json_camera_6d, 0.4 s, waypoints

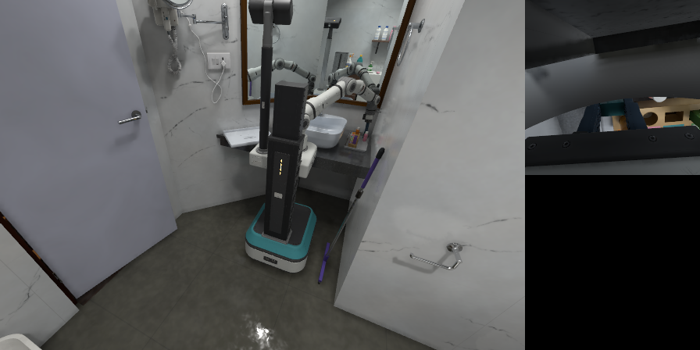R 807 -354 1696, 3 84 53, -45 49 -75, 29. Base. Camera 1434, 3 -83 -56
{"arm": {"position": [0.807, -0.354, 1.696], "rotation": [0.891, 0.220, -0.397, -0.453, 0.488, -0.746], "gripper": 0.029}, "base": [0.000, 0.000, 0.000]}

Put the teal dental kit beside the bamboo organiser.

{"arm": {"position": [0.798, -0.390, 1.660], "rotation": [0.891, 0.220, -0.397, -0.453, 0.489, -0.746], "gripper": 0.024}, "base": [0.000, 0.000, 0.000]}
